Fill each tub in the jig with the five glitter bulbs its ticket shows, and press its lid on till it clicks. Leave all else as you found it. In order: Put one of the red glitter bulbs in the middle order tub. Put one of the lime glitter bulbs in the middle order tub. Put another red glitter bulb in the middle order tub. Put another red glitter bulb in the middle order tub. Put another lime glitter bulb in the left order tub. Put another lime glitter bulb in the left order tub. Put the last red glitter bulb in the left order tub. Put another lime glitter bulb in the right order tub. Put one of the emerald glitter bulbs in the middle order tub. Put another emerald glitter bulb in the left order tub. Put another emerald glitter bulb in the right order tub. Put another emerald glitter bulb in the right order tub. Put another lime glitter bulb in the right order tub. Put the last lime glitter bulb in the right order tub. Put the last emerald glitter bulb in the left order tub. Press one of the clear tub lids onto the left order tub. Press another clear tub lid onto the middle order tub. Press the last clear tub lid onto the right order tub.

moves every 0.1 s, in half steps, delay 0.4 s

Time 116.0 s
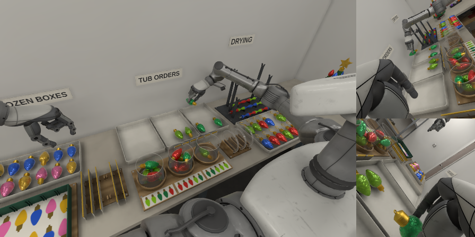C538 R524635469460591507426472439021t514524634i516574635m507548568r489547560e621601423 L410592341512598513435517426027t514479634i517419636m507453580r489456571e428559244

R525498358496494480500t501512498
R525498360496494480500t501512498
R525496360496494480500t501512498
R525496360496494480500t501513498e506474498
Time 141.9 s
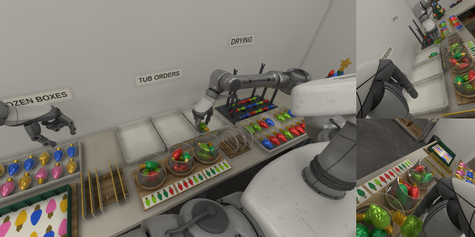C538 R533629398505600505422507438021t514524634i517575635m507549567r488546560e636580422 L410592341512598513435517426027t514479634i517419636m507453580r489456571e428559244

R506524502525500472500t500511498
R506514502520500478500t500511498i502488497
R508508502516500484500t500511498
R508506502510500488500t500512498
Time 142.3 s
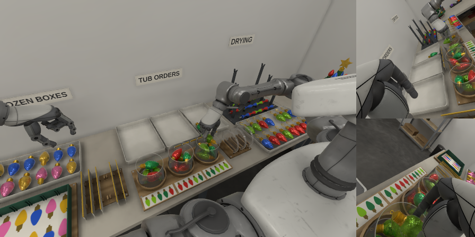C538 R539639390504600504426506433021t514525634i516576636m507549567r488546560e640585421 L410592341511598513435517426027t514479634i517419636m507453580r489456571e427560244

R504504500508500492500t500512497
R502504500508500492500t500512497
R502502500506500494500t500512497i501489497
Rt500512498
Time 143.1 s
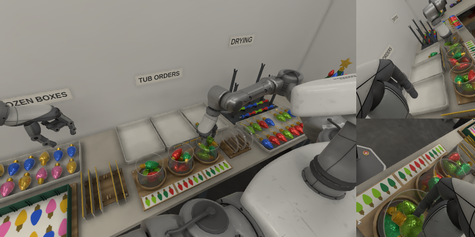C538 R541644392526594523430535437021t514524634i517575635m507549567r488546560e627581423 L410592341511598513435517426027t514479634i517419636m507453580r489456571e427559244

Rt500500499i500499500
R504496498t500499500i500501500
hold
R502494500t500499500i500501500
Ri500501500
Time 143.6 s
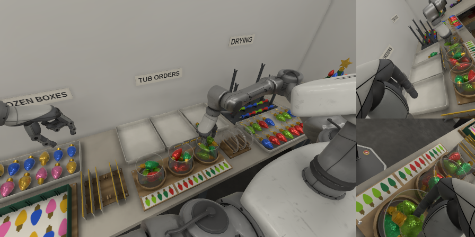C538 R541644392526594523430535437021t514524634i517575635m507549567r488546560e627581423 L410592341511598513435517426027t514479634i517419636m507453580r489456571e427559244

R502496500t499498500i500502500
R502496498
R502486498t500499500i500502500m500499503r500499503
R502468498498500504500i500502500m500499506r500499506
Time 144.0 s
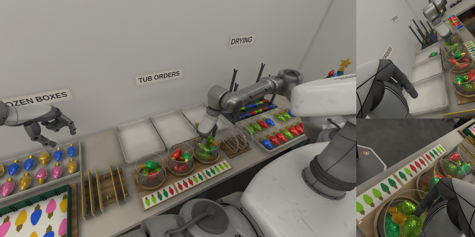C538 R541643392526594523430535437024t514522634i517577635m507549567r488546560e627581423 L410592341511598513435517426027t514479634i517419636m507453580r489456571e427559244

R500454498490500514500m500500507
R498448498475500526500m500500507r501499506
R498454516467502535500m500500506r501499505e572514489
R497464548467508539500m500499505r501499505
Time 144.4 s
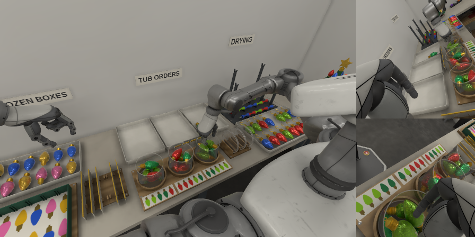C538 R541642392526594523430535437027t514521634i517579635m507549568r488546561e627580423 L410592341511598513435517426027t514479634i517419636m507453580r489456571e427559244

R498480584471512533500r500499503
R500500612482514522500
R501514628488516514500
R503520632492516512500m500500501
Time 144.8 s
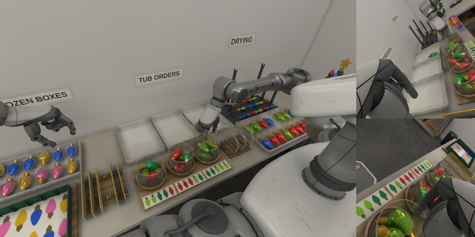C538 R539633392511599510426515434027t514521634i517580635m507548577r489544568e637579422 L410592341512598513435517426027t514479634i517419636m507453580r489456571e427559244

R504530626494514510500e496534502
R504544618496512510500e484538504
R502554598498510506500e474540505
R503556574500508504500e474536505
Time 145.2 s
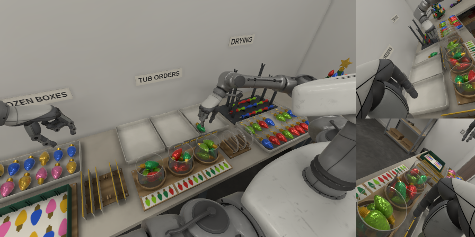C538 R538632412493600495420491441027t514521634i517581635m507547580r489543571e646587420 L410592341511598513435517426027t514479634i517419636m507453580r489456571e427559244

R501542546i499501500
hold
R502504502
R504498498500500500500
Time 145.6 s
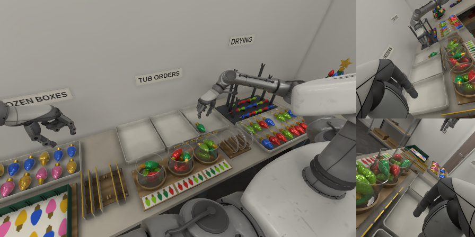C538 R538640436486598490416483449027t514521634i517581635m507547580r489543571e644594420 L410592341511598513435517426027t514479634i517419636m507453580r489456571e428559244

hold
hold
R502518500494500512500t499495500i500504500
R504538500485502526500i500505500
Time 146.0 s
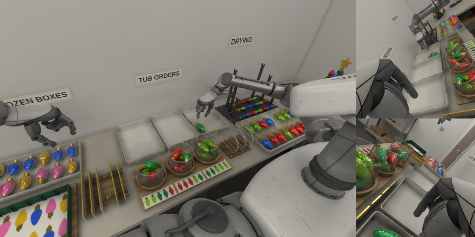C538 R538645442485598491415482450027t514521634i516581635m507547580r489543571e642597420 L410592341511598513435517426027t514479634i517419636m507453580r489456571e428560244

R508562502481502532500
R510576504483502530500
R506574502490502520500e496566486
R502558500494502510500e490540492
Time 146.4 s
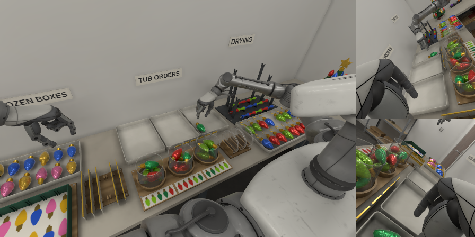C538 R538646442482598489416479451028t514520634i516582635m507547580r489543571e642599420 L410592341511598513435517426027t514479634i517419636m507453580r489456571e428560244

R500530498e490520496
hold
R502498498
hold
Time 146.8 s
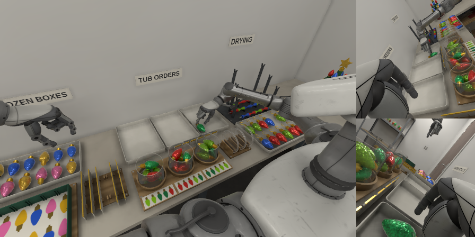C538 R538660442464591479421458455034t513516634i516586635m507547580r489543571e645614417 L410592341511598513435517426027t514479634i517419636m507453580r489456571e428560244

Rt500503500i500498500
Rt501506500i500495500
Rt501509500i500492500
Rt501510500i500490500
Rt500499500i501498500
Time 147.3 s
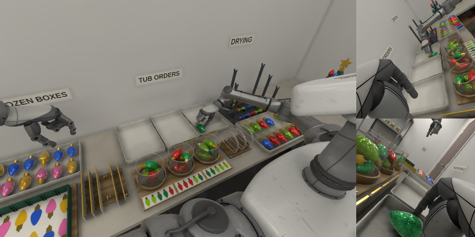C538 R538664442462590478421457456034t513516634i516586635m507547580r489543571e644617416 L410592341511598513435517426027t514479634i517419636m507453580r489456571e428559244

Rt500503499i501495499m500500498r500500499
Rt500507498i501491498m500500496r500500497
Rt500511498i501489498
Rt500511498i501489498m500500497r500500497
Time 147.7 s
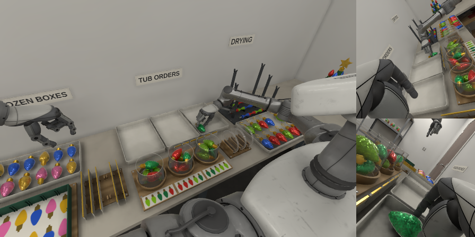C538 R538664442462590478421457456021t514525634i516578635m507547580r489543571e644617416 L410592341511598513435517426027t514479634i517419636m507453580r489456571e428559244

Rt500510498i501489498m500500497r500500497
Rt500510498m500500497r500500497
Rt500510498i501489498m500500497r500500497
Rt500511499i501488498m500500497r500501497
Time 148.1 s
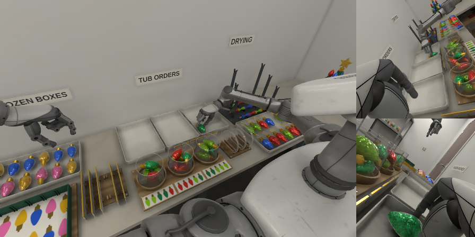C538 R538664442462590478421457456020t515526633i517576635m507547577r489543569e644617416 L410592341511598513435517426027t514479634i517419636m507453580r489456571e428559244

R502494498t500511499m500500497r500501497
R502472498t500511498m500500497r500501497
R502442500t500511497m500500497
R500406500502500498500t500512497m500501497r500501498e504450512
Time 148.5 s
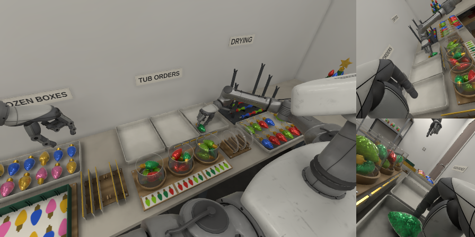C538 R538664442462590478421457456019t515526633i516576635m507547573r489543565e644617416 L410592341511598513435517426027t514479634i517419636m507453580r489456571e428559244

R498386494504500496500t500511497e508436512
R484380476504500494500t500511498r500502499e500430514
R467390453504500492500t500511498e494432512
R445420427506502488500t500511498
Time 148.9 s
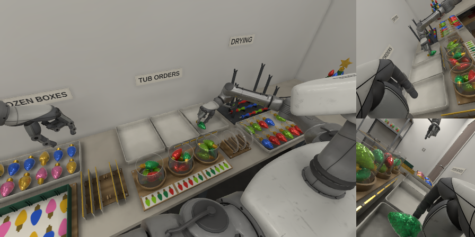C538 R538656442463590479421457456019t515526634i516575635m507547569r489545562e645614417 L410592341511598513435517426027t514479634i517419636m507453580r489456571e428559244

R430454405506502488500t500511497
R422480392506500488500t500511497
R420490390506500488500t499511497e440466515
R418494390506502488500t499511498e428460515 Le496502508
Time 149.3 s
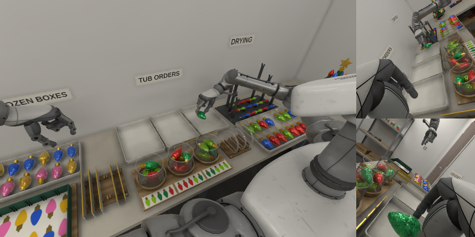C538 R533634436467593482419463455020t514526634i516575635m507548568r489547560e646600419 L410592341511598513435517426027t514479634i517419636m507453580r489456571e428560244

R418494390506502490500t499511498e416458512
R420498388506502490500t499511498e406466508
R420494390508502490500t499511498e398470504
R420496390508502488500t499512498e388474498
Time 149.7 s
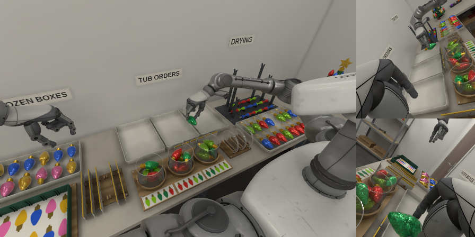C538 R517630415477596487415473454020t515526633i516575635m507548568r489547560e637591422 L410592341511599513435517426027t514479634i517419636m507453580r489456571e427559244

R420494390506502488500t499512498e378474490
R418498388506500488500t499512497e370476479
R416496390506500490500t499511497i502488497
R420498392508502490500t499511497
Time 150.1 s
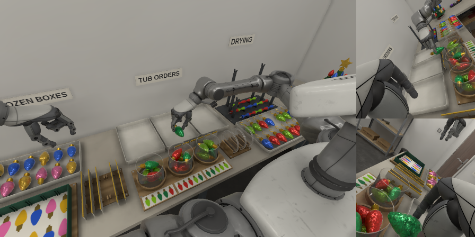C538 R500629393485599492413483454020t514525634i516575635m507548568r489547560e619583424 L410592341511598513435517426027t514479634i517419636m507453580r489456571e427560244

R424500396508502490500t498511498
R440520417506502492500t499512498
R457542441t499512498i502489498
R479554472498500506500t499512498
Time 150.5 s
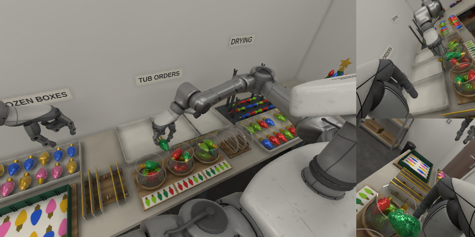C538 R483629371494600496411493454020t514526634i516575635m507548568r489547560e593577420 L410592341511598513435517426027t514479634i517419636m507453580r489456571e427560244

R490552490492500516500t498512497
R496542498485500528500t499511497
R498532498483500534500t499511497i501488497e542600519
R500522498485500530500t499511498e538584513
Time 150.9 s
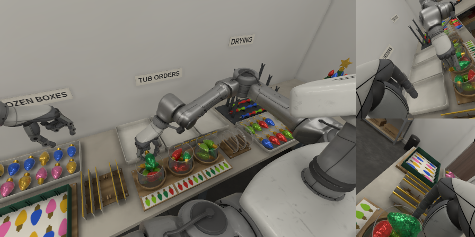C538 R472634355499600500411499455020t514525634i517575635m507548568r489547560e572577412 L410592341511598513435517426027t514479634i517419636m507453580r489456571e427560244

R500514498490500520500t499511498
R498508498494500514500t499511498
R500506498494500510500t499512497i501489497
R500506498494500510500t499512497
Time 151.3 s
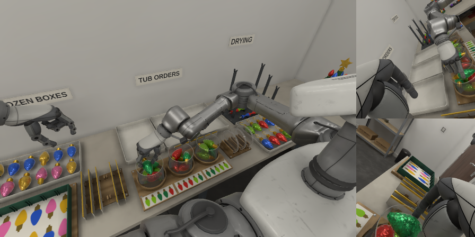C538 R470642354481598490413479455020t515526634i517575635m507548568r489547560e577593414 L410592341511598513435517426027t514479634i517419636m507453580r489456571e427560244

R502504498496500510500t499512497
R502502498t499511498
Rt499511498
Rt499511498
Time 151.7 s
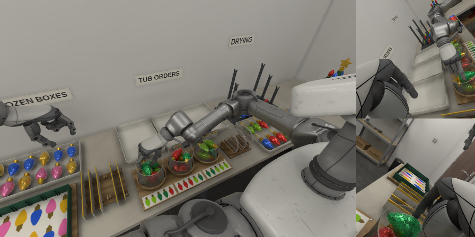C538 R469644354472595486415469457020t514525634i517575635m507548568r489547560e581603415 L410592341511598513435517426027t514479634i517419636m507453580r489456571e427560244

Rt499512498
Rt499509498i501492498
Rt500503500i500497500
R502496500t500499500i500501500
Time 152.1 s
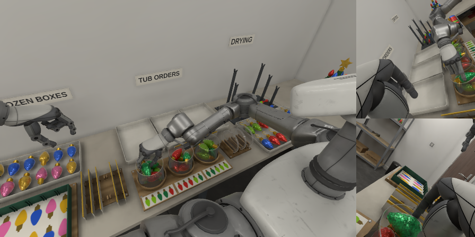C538 R468645354469594484416465457020t514525634i517575635m507548568r489547560e582607415 L410592341511598513435517426027t514479634i517419636m507453580r489456571e427560244

R502494500
Rt500499500i500501500
R502496498t500499500
R502496498t500497500i500504500m500499505r500498504
R502494498m500499506r500497507
R504492498i499503500m500500506r500497507
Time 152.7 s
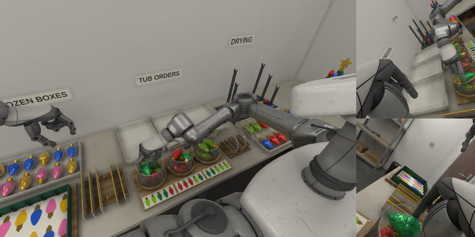C538 R468645354469594484416465457022t514524634i517577635m507548568r489547560e582607415 L410592341511598513435517426027t514479634i517419636m507453580r489456571e427560244

R504476500502500498500t500498500i499502500m500500507r500499506
R506456500504500490500t500499500m500500506r500500504
R510440504513500474500r500500503
R518436510521502458500
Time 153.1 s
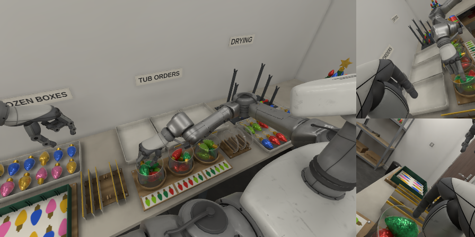C538 R468644354469594484416465457025t514522634i517579635m507547572r489545564e582607415 L410592341511598513435517426027t514479634i517419636m507453580r489456571e427560244

R541440537523502458500m500500501
R569450565517502468500
R590466592508502482500
R598482602
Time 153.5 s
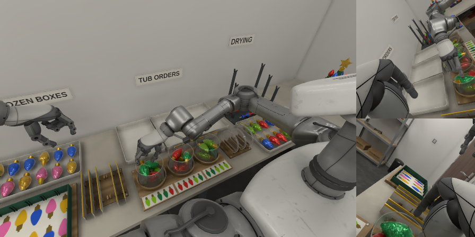C538 R469637354477597488414474456027t514521634i516581635m507547579r489544570e579594416 L410592341511598513435517426027t514479634i517419636m507453580r489456571e427560244

R600490606e615496532
R598492606500502498500e616496524
R598492604e614498516
R598492606500502498500e612504510
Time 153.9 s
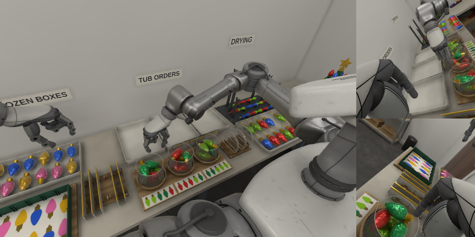C538 R482627366499600500410499456027t514521634i516581635m507547580r489543571e585571417 L410592341512598513435518426027t514479634i517419636m507453580r489456571e427560244

R600492606500502500500e608510504
R600492608500504500500e600510498
R600494608e596506492
R598492608502502498500
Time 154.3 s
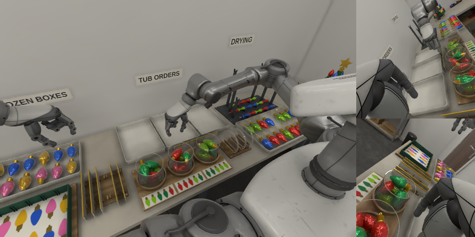C538 R502625388500600500410500457027t514520634i516581635m507547580r489543571e609570422 L410592341511598513435517426027t514479634i517419636m507453580r489456571e428560244

R598492606502502498500
R600494606
R600494608500504498500
R602494608e550506485
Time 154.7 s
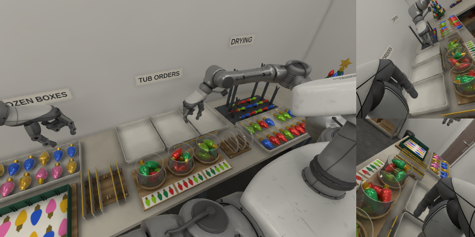C538 R521624410499600500409499459027t514520634i516581635m507547580r489543571e631571421 L410592341511598513435517426027t514479634i517419636m507453580r489456571e427560244

R600494608e538502487
R600492608500502500500e528504491
R598494604500504498500
R592496598
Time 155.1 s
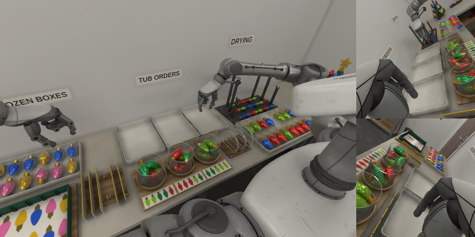C538 R541622431499600500408500460027t514520634i516581635m507547580r489543571e647572418 L410592341511598513435517426027t514479634i517419636m507453580r489456571e427559244

R576496582502502498500
R559498561
R535502535502502498500
hold
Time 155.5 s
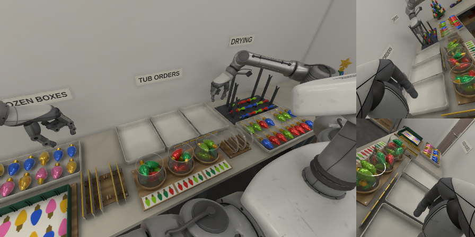C538 R560620452499600499408499462027t514520634i516581635m507547580r489543571e654573416 L410592341511598513435517426027t514479634i517419636m507453580r489456571e427559244

hold
hold
hold
hold
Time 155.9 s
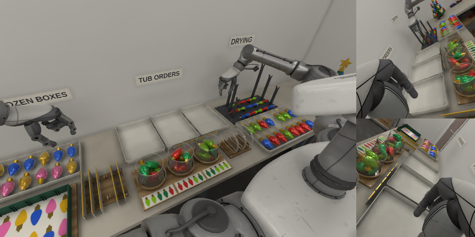C538 R572619465499600499407499462027t514520634i516581635m507547580r489543571e655574416 L410592341511598513435517426027t514479634i517419636m507453580r489456571e427559244

hold
hold
R502500498
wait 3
B497500500
B487500500
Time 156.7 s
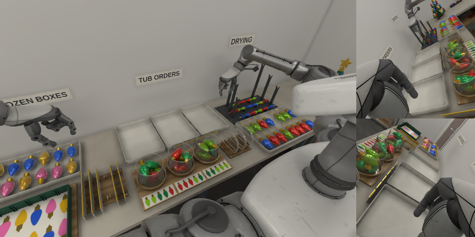C538 R572619465500600500407500463027t514520634i516581635m507547580r489543571e655574416 L410592341511598513435517426027t514479634i517419636m507453580r489456571e427559244

B473500499
B458499499
B447499499
B439499499
B436499499
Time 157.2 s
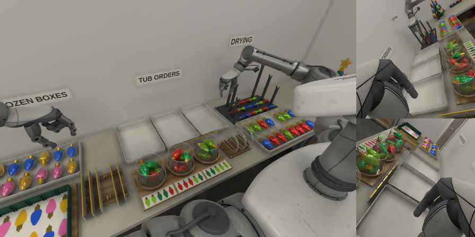C538 R573620463500600500407500463027t514520634i516581635m507547580r489543571e656574414 L411593340512599513435517426027t514479634i517419636m507453580r489456571e428559242

B437499499
B442499499
B450500499
B460500499
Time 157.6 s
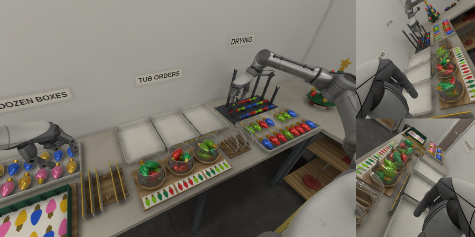C538 R585619443500600500407500463027t514520634i516581635m507547580r489543571e666574396 L423592319511598513435517426027t514479634i517419636m507453580r489456571e438559224

B474500499
B488500500
hold
hold
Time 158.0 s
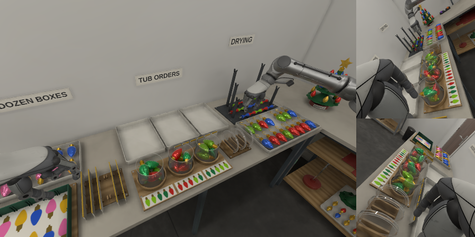C538 R596619422500600500407500463027t514520634i516581635m507547580r489543571e677575375 L433592299511598513435517426027t514479634i517419636m507453580r489456571e449560204

hold
hold
hold
hold
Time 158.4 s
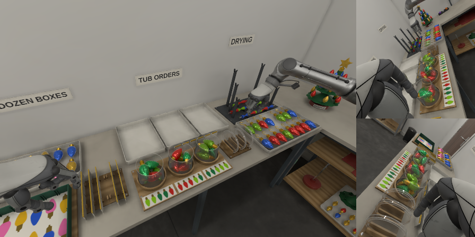C538 R598620419500600500407500464027t514520634i516581635m507547580r489543571e680575368 L435592296512598513435517426027t514479634i517419636m507453580r489456571e452560199

hold
hold
hold
hold
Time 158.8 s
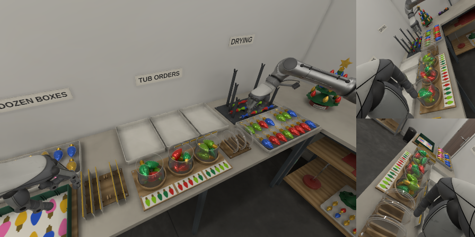C538 R598619418500600500407500464027t514520634i516581635m507547580r489543571e680574368 L435592295511598513435517426027t514479634i517419636m507453580r489456571e452559198

Re494516506
Re494538508
Re492552510
Re492558506
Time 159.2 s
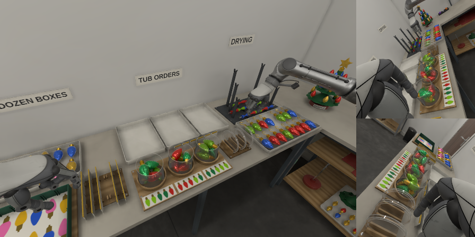C538 R598620419500600500407500463027t514520634i516581635m507547580r489543571e680575368 L435592296511598513435517426027t514479634i517419636m507453580r489456571e452559198

Re486558510
Re480562510 Le498502506
R500498498e474562509
Re472564507
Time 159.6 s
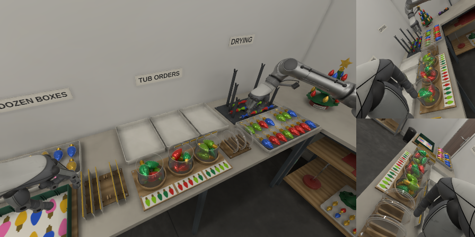C538 R598619419500600500407500464027t514520634i516581635m507547580r489543571e680580369 L435592296512598513435517426027t514479634i517419636m507453580r489456571e452559198

hold
R502500498
hold
hold
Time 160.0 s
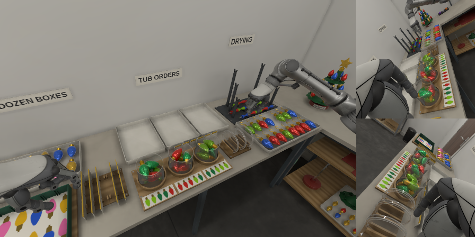C538 R598619419500600500407500463027t514520634i516581635m507547580r489543571e678593370 L435592296511598513435517426027t514479634i517419636m507453580r489456571e452559198

hold
hold
Rt499493501i500510499m499501505r500500502
Rt496474500i502530495m498514525r499501514
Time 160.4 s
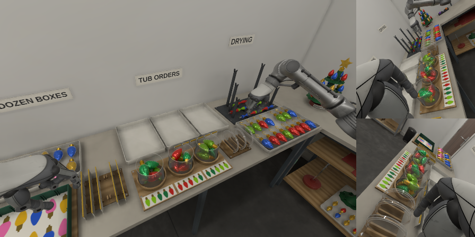C538 R598620418500600500407500464027t514520634i516581635m507547580r489543571e676597371 L435592296511598513435517426027t514479634i517419636m507453580r489456571e452560198

Rt493453491i506548486m498550541r497525542
Rt494451483i508549479m500580531r496574546
Rt496465482i507532482m501580508r500590525
Ri504516488r501576497
Rm501522491r503536487
Rt500496496r501514492
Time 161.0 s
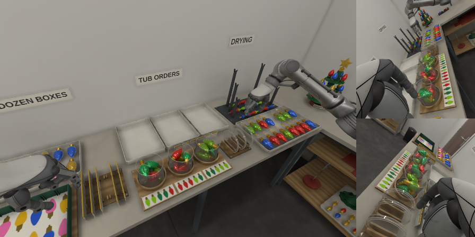C538 R598620418500600500407500463071t510497634i518609631m505560605r488545588e676597371 L435592296511598513435517426027t514479634i517419636m507453580r489456571e452560198

hold
hold
R506500500492506504500t500502501i500496504m500497504r500496504
R508500502484514506500t501506504i500493507m500493507r500492508
